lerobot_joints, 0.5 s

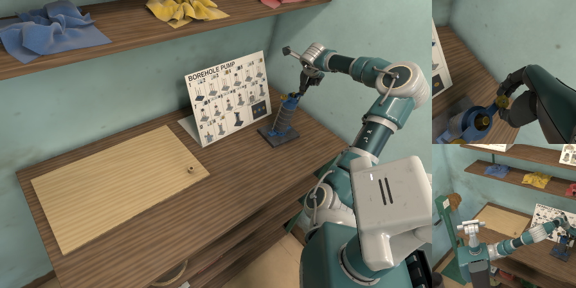R joints 27 140 -70 87 -80 56 -101, 93 -761 236, 0 -1 -100, -41 -91 1, 19, tips 6 31 123, 24 62 125, 6 67 126, -9 40 58, -21 40 53. Torso joints 702. Base. Camera 340 260 886, 4 -69 -72, -98 -18 12
{"j1.pos": 27.0, "j2.pos": 140.4, "j3.pos": -70.3, "j4.pos": 86.5, "j5.pos": -80.4, "j6.pos": 55.9, "j7.pos": -101.4, "grip.pos": 20, "thumb_x.pos": 5.8, "thumb_y.pos": 30.7, "thumb_z.pos": 123.0, "index_x.pos": 24.0, "index_y.pos": 61.5, "index_z.pos": 124.6, "middle_x.pos": 5.9, "middle_y.pos": 67.3, "middle_z.pos": 125.8, "ring_x.pos": -9.5, "ring_y.pos": 40.4, "ring_z.pos": 58.4, "little_x.pos": -21.3, "little_y.pos": 40.2, "little_z.pos": 52.6, "t1.pos": 702.1, "forward.pos": 0.0, "left.pos": 0.0, "turn_left.pos": 0.0}

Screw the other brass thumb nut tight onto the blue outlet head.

{"j1.pos": 27.0, "j2.pos": 140.5, "j3.pos": -70.4, "j4.pos": 86.6, "j5.pos": -80.4, "j6.pos": 56.1, "j7.pos": -101.3, "grip.pos": 28, "thumb_x.pos": 5.1, "thumb_y.pos": 27.1, "thumb_z.pos": 123.1, "index_x.pos": 23.9, "index_y.pos": 64.9, "index_z.pos": 124.4, "middle_x.pos": 5.3, "middle_y.pos": 71.1, "middle_z.pos": 125.9, "ring_x.pos": -9.6, "ring_y.pos": 40.3, "ring_z.pos": 59.1, "little_x.pos": -21.1, "little_y.pos": 40.0, "little_z.pos": 53.4, "t1.pos": 702.1, "forward.pos": 0.0, "left.pos": 0.0, "turn_left.pos": 0.0}
